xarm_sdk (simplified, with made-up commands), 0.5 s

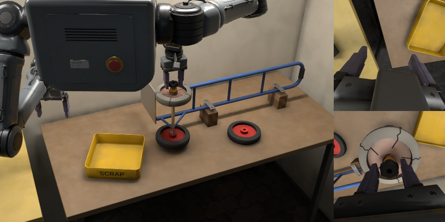R 370 -218 310, 0 0 -100, -30 96 0, 48. L 217 236 271, 0 0 -100, 0 -100 0, 94. Base. Camera -1124 -209 1242, 81 1 -58, 1 -100 0
right.set_servo_cartesian([369.8, -217.6, 309.9, -179.9, 0.1, -162.8])
right.set_gripper_position(430)
left.set_servo_cartesian([217.4, 236.0, 270.7, -180.0, 0.0, 0.0])
left.set_gripper_position(850)
base.move(0.0, 0.0, 0.0)

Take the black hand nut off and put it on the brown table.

right.set_servo_cartesian([369.4, -217.7, 309.4, -180.0, 0.0, -168.0])
right.set_gripper_position(268)
left.set_servo_cartesian([217.0, 236.0, 270.6, -180.0, 0.0, 0.0])
base.move(0.1, 0.1, 0.0)
